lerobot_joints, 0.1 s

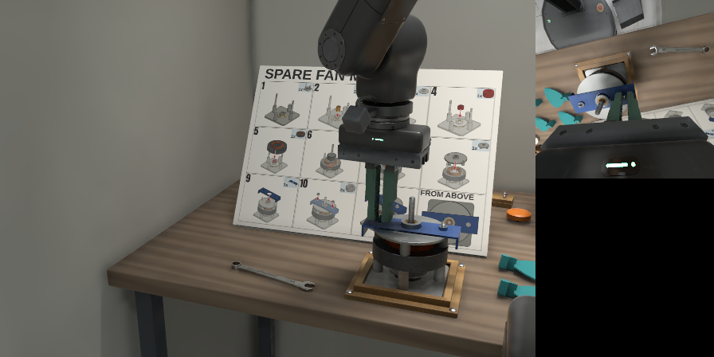R joints -60 35 109 0 36 -114, 306 298 102, 0 0 -100, 11 99 0, 9. Torso joints 527. Base. Camera -423 157 383, 88 37 -30, 38 -92 -2
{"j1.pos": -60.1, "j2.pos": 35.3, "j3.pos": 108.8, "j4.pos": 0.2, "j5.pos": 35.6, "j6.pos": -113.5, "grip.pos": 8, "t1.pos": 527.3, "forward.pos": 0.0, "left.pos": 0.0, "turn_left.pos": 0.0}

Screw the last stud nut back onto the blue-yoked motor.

{"j1.pos": -60.2, "j2.pos": 35.3, "j3.pos": 108.8, "j4.pos": 0.0, "j5.pos": 35.7, "j6.pos": -86.5, "grip.pos": 0, "t1.pos": 527.4, "forward.pos": 0.0, "left.pos": 0.0, "turn_left.pos": 0.0}
